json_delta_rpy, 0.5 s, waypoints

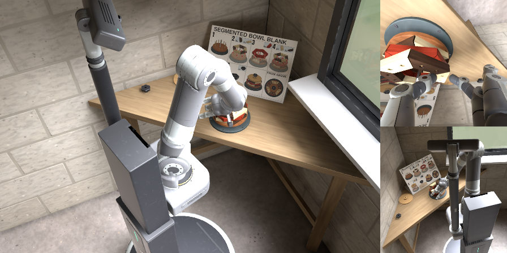R 436 202 107, 21 60 -78, -91 41 7, 28, tips 0 -28 176, 30 100 175, 0 23 177, -30 93 176. Base. Camera -348 -732 1355, 37 55 -75, 79 -61 -6

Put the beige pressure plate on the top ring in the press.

{"arm": {"position": {"x": 12.1, "y": 48.4, "z": 22.7}, "rotation": {"roll": -5.0, "pitch": 1.6, "yaw": 8.9}, "grip": 0.23, "thumb": {"thumb_x": 0.0, "thumb_y": -2.1, "thumb_z": 0.0}, "index": {"index_x": 0.0, "index_y": 17.7, "index_z": -12.4}, "middle": {"middle_x": 0.0, "middle_y": 4.2, "middle_z": 0.5}, "ring": {"ring_x": 0.0, "ring_y": 23.0, "ring_z": -13.1}}}
